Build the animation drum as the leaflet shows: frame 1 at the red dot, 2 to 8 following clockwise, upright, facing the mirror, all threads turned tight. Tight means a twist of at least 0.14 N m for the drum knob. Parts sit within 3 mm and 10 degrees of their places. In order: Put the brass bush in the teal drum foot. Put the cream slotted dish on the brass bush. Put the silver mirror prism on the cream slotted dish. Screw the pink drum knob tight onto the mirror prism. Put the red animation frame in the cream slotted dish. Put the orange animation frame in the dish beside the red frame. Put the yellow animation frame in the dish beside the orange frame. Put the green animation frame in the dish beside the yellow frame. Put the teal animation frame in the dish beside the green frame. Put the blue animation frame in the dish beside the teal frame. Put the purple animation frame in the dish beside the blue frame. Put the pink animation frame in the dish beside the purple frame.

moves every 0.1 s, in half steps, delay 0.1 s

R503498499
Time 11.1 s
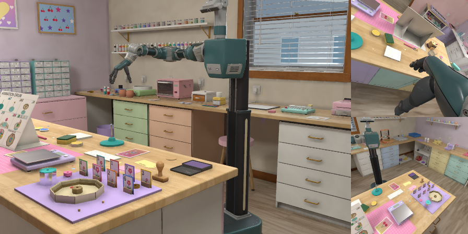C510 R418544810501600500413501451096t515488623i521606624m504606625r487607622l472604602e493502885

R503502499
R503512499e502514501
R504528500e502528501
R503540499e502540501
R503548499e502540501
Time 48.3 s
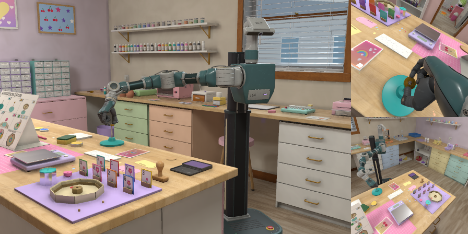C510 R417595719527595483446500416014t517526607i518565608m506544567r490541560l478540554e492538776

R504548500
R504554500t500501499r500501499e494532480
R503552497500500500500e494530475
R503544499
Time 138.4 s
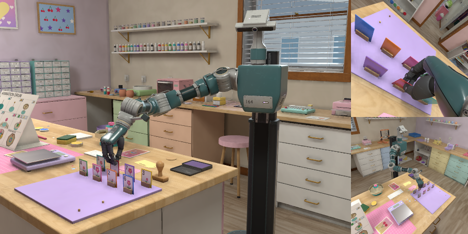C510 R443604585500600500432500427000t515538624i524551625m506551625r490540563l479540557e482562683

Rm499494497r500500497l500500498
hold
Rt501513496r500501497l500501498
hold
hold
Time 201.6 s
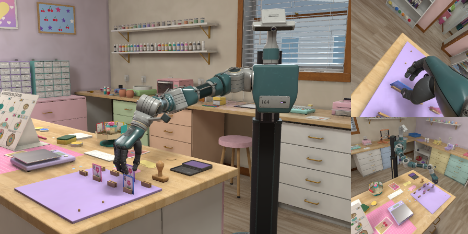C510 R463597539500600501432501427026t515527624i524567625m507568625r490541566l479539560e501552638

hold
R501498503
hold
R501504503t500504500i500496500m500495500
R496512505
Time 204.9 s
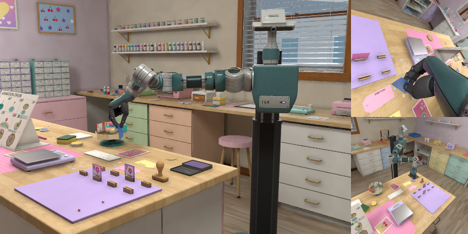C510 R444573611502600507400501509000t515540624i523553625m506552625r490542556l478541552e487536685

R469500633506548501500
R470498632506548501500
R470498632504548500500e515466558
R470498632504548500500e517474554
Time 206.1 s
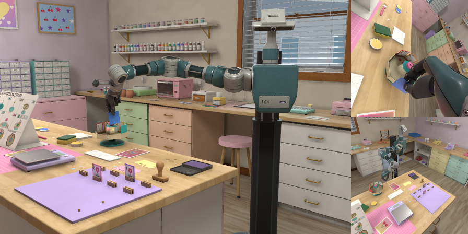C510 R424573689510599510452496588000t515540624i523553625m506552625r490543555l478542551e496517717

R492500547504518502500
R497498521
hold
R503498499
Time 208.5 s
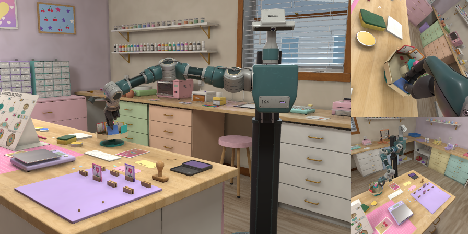C510 R420592701510599512464493593000t515540624i523552625m506552625r490543555l478542551e494521713

R512502503496500514500
R512504503496500514500
R512506503496500514500
R515506505496490509500
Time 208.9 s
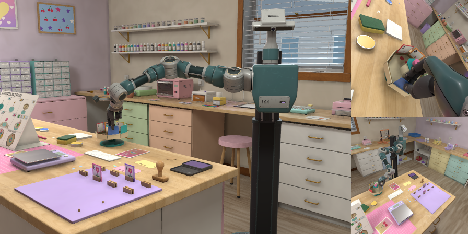C510 R422593701501600509465492593000t515540624i523552625m506552625r490543555l478542551e496518717

R523502508498470504500
R532498512499454502500t499513495i499495498e536476552
R534498516500448500500
R531498519498448499500
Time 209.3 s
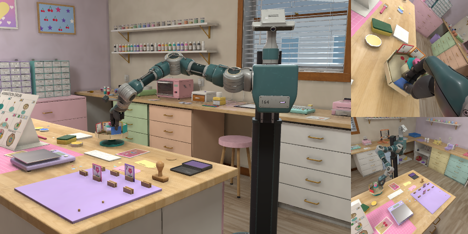C510 R426594703495600507444492583000t514540624i524552625m506552625r490543555l478542551e501514725

R528500520500448500500
R524500515500460500500
R514500509500480500500
R504498502500494500500
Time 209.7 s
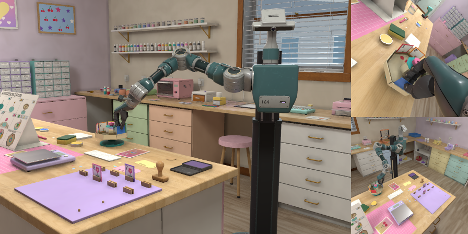C510 R431594707494600505421492561000t514540624i524553625m506552625r490543555l478542551e511508735

hold
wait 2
Rt500506498i499497499m500497499
Rt500500499i500500501m500499500
R501498498t500499500i500501500m500501500
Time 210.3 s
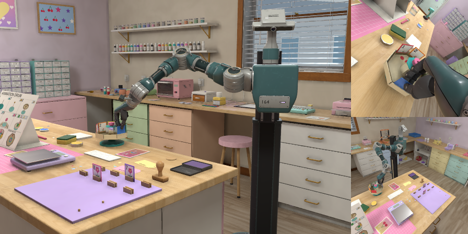C510 R431594707494600505421492560000t514540624i524553625m506552625r490543555l478542551e512507736

Rt500499500i500502500m500502500
Rt500499500i500504500m500503500
R503498499t500498500i500503500m500503500
Rt500492500i500508500m500510500r500499504l500498503
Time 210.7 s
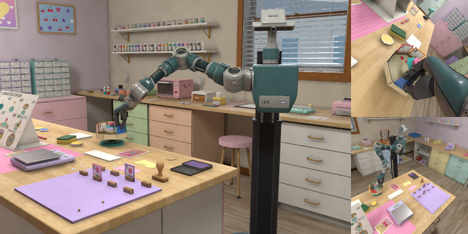C510 R431594707494600505421492560003t514538624i524556626m506554626r490543555l478542551e512507736

R503492499t500489501i500511500m500512500l500499503
R503476499r500498507l500499503
R502458496t501495500r500499504l501499505
R504434486500498500500m500502500r500500502l501499503
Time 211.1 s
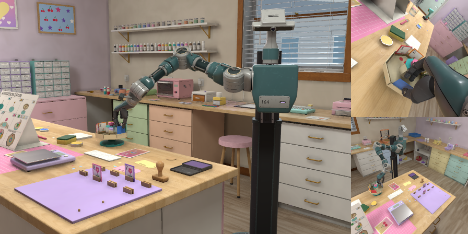C510 R431591707494600505421492561024t514527625i524566626m506566625r490541561l478541554e512507736

R508420468500492500500r500500502l501500503
R517436431501478498500r500500502l500500502
R523466394501466498500
R526490371499460497500r500500502
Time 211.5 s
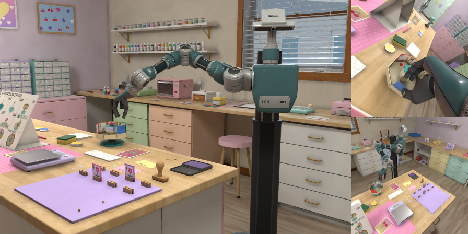C510 R433578697494600505415492552026t515527624i524567626m506567625r490541564l478540558e515502737

R526498367499460497500
R528498368499460497500l501499501
R529498370501460498500r500499501e458528463
R528500372501460498500
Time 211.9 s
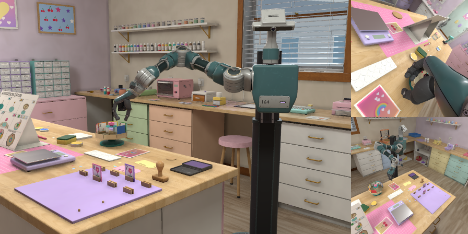C510 R438577670495600503404494526026t515527624i524567626m506567625r490541565l478539559e509504731

R527500369499460497500
R527500369499460497500
R526498371499460497500
R528498372499462497500
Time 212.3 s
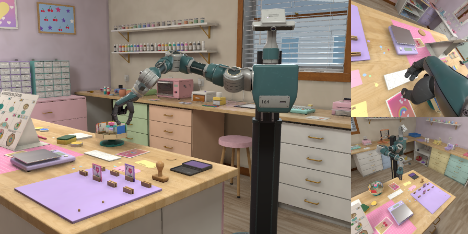C510 R443577647496600502400496501026t515527624i524567626m506567625r490540566l479539559e500510722

R528498372498460499500
R526500371498460499500
R528500372499460497500
R528500372499460497500
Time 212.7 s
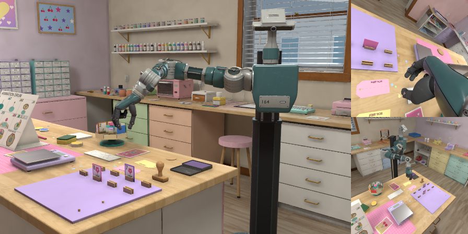C510 R449577616497600501405498469026t515527624i524567626m506567625r490540566l479539559e492520708

R528498372498460499500
R528498372498462499500
R527500374498462499500
R526512378498460499500
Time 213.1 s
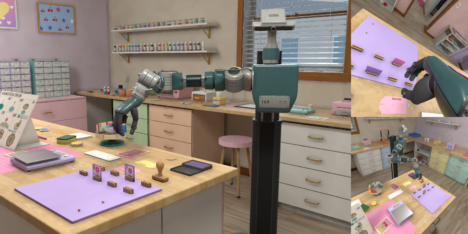C510 R455577589499600500417500444026t515527624i524567626m506567625r490540566l479539559e487535689

R524528386498460499500e508544407
R518562422500474500500
R511586461
R503586493
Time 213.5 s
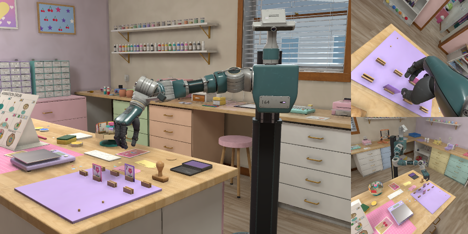C510 R459586569500600501432501426026t515527624i524567626m506567625r490540566l479539559e488545670

R501564503
R501532503
hold
hold
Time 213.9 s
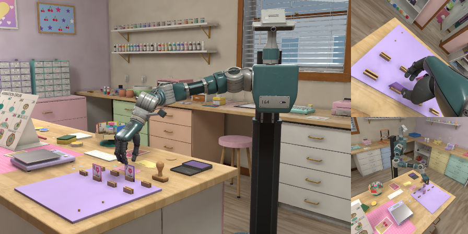C510 R459598568500600500432500427026t515527624i524567626m506567625r490540566l479539559e489549670

hold
hold
hold
R502498505
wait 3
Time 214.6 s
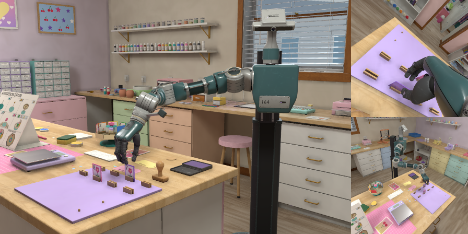C510 R459598569500600500432500427026t515527624i524567626m506567625r490540566l479539559e489549670

R504508502500496500500t500502500i500496500m500497500
R505518504500494500500t500504500i500494500m500495500
R505524504t500504500i500493500m500495500
R503524503500498500500t500504500i500493499m500494499
R504520502t500504500i500493499m500494499
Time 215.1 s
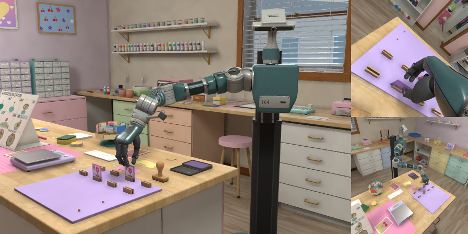C510 R459600569500600500434500425020t515529624i524563626m506564626r490540566l479539559e489549671

R504514502i500494500m500495500
R504506502t500504500i500496500m500496500
Rt499504500i500495500m500496500
R502498501t499504500i500495500m500495500
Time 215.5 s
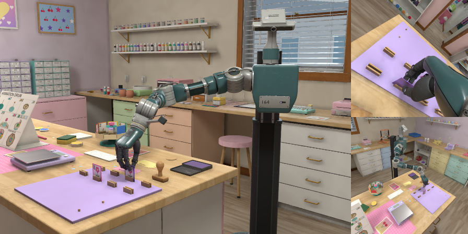C510 R459605569500600500434500425008t516534624i524555626m506557625r490540566l479539559e489550671

Rt500504500m500496500
R502494501t500505500m500496500
R504488502t500504499i499497499m500500499
R504468502t501509497i498494497m500498498r500501498l500500498
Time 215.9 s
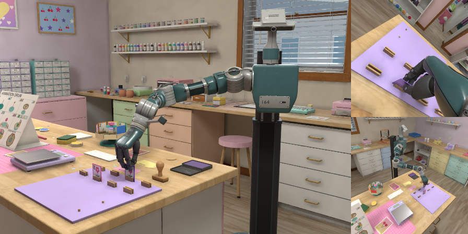C510 R459605569500600500434500425000t515537625i524552626m506552625r490540566l479539559e489550670

R504442502t501513495i497492497m499496497r500500497
R501410503i498492497l501500497
R499388506500502500500t502513495i498492497m499493497r500500497l501501497
R495386524500510500500r500500497
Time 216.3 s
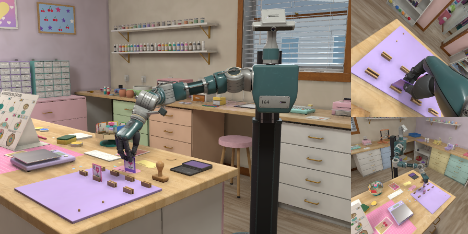C510 R459594569500600500434500425000t514539624i523551626m506553624r490540564l479539557e489548671

R490400546502520501500l501500498
R477436578504538500500r500500497l500500498
R471470601504552500500
R466492616504560500500m500495497r500501497l500500498
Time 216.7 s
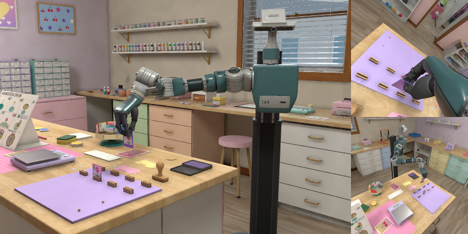C510 R456574578500600501424501435000t514539624i523550625m506552624r490540560l479540554e487542675

R463498622504562500500
R463500622506562501500r500501498l500501498
R463500622506562501500
R463500622506564501500
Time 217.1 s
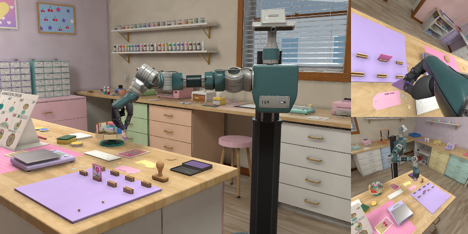C510 R449573599501600503405502468000t514539624i523550625m506552624r490541558l479540553e487534690

R463500624507564499500m500495498r500501499l500501499
R461500623507562499500e509474542
R461500623504562500500e509480537
R463498622504562500500m499494497r499501499e511478534
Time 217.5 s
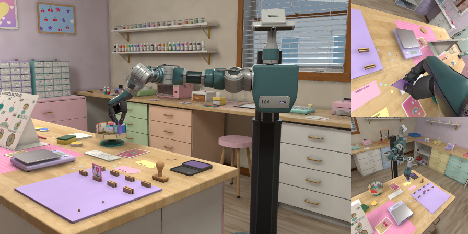C510 R440573628503600507402502518000t514539624i523550625m507552625r490542556l478541551e489527700

R463498622506562501500e511478529
R463498622506562501500e509486524
R463500622506562501500e506488516
R463498624506562501500
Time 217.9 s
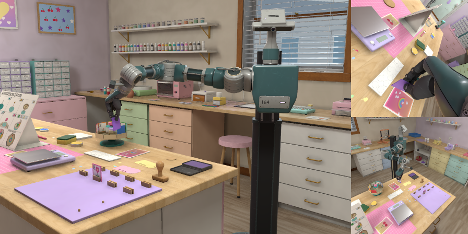C510 R432573653507599508419500559000t514539624i523550625m506552625r490542556l478542551e491523707

R463500624506562501500
R463498622506562501500
R464500620506560501500
R466500616504554500500
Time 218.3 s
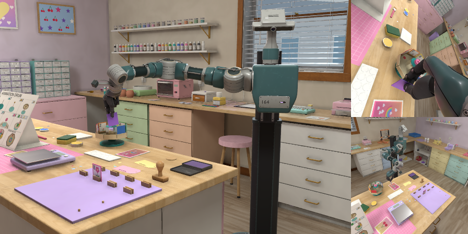C510 R424573678510599508453497588000t514539624i523550625m506552625r490542556l478542551e492520710

R468504607504548500500
R479510574504536500500
R491516538504524502500
R499512511
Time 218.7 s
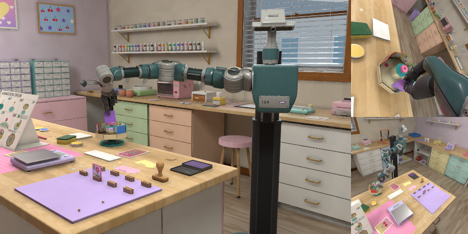C510 R417574699514599507486495599000t514539624i523550625m506552625r490542556l478542551e491523707

R504504502502504501500
hold
hold
hold
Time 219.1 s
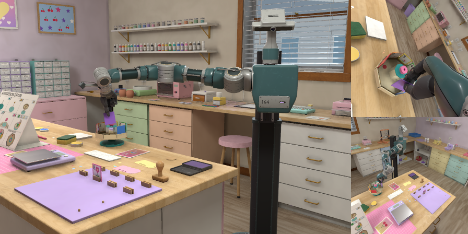C510 R417576701514599507491494599000t514539624i523550625m506552625r490542556l478542551e490524705

hold
hold
hold
R504500500
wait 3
R502520501502504501500
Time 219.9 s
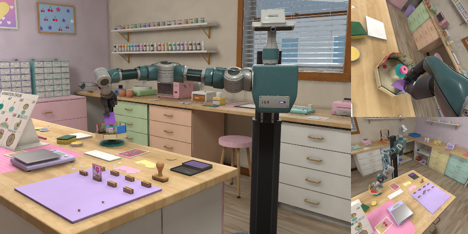C510 R417576701513599507491494599000t514539624i523550625m506552625r490542556l478542551e490524705

R502540501503510499500
R502552501503514499500
R502548501503512499500
R504536502
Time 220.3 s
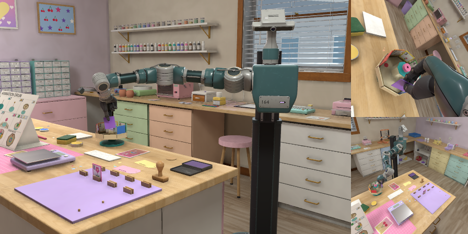C510 R416583701514599508497493600000t514539624i523550625m506552625r490542556l478542551e489527701

R504526502
R504518500500502500500
R504516495
R503514497
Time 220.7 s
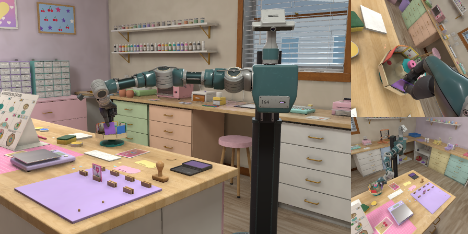C510 R416590701515599508500492600000t514539624i523550625m506552625r490542556l478542551e488530698

R504512500
R504508502
R500502500499502502500
R497500501499504502500
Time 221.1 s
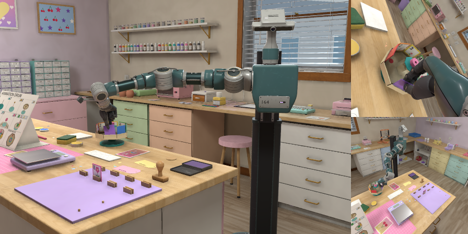C510 R416592700515598508500492600000t514539624i523550625m506552624r490542556l478542551e488531697

R497500501500506500500
R504500502500504504500
R511502501500502509500
R514500504500500515500
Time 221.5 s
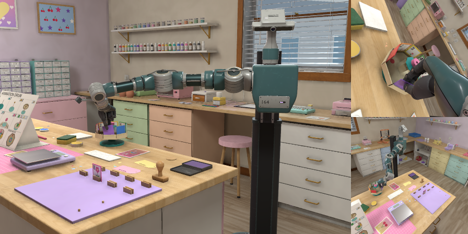C510 R415593700514599507504492600000t514539624i523550625m506552624r490542556l478542551e488533695

R514504502500500515500
R513504501498500514500
R513506500499496513500
R522502501499480506500
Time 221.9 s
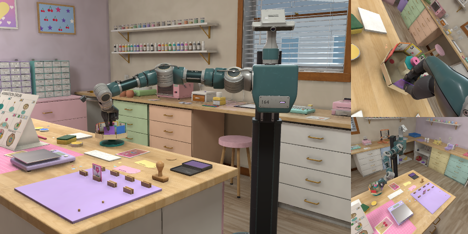C510 R416594701505600508504492600000t514539624i523550625m506552624r490542556l478542551e489526702

R530500503499462502500
R534498507500452500500
R535498510500450500500
R534498511500450500500
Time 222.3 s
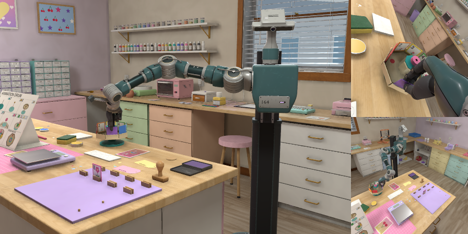C510 R421595701499600507482493598000t514539624i523550625m506552624r490542556l478542551e494516712

R534498513498450499500
R532498517499450497500
R529498518501450498500
R526498521500450500500m500495498r500501500
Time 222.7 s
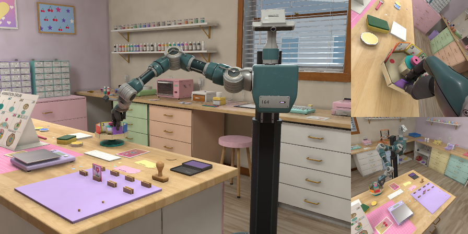C510 R427594704497600507452493588000t514539624i523550625m506552624r490542556l478542551e502506722

R525500523500450500500e542476543
R524500524500450500500
R522500523500454500500
R515498516500470500500
